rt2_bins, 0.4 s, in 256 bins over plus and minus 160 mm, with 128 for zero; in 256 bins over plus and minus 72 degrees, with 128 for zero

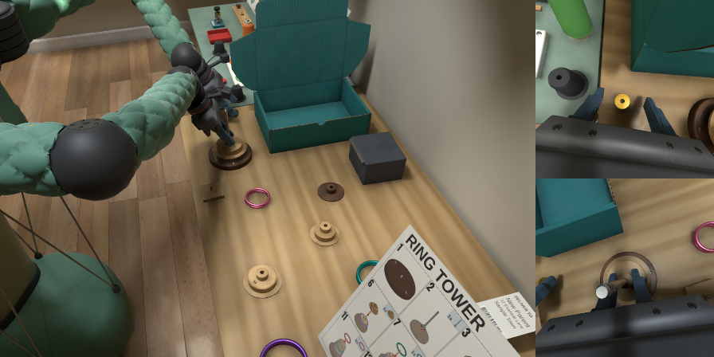R 661 263 66, 47 17 -87, 33 -94 0, 25. L 619 463 35, 57 15 -81, 26 -97 0, 70. Base. Camera 963 -679 816, -15 72 -68, 98 18 -2

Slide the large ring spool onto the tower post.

0 128 128 128 128 128 128 139 128 128 128 128 128 128 93 128 128 128
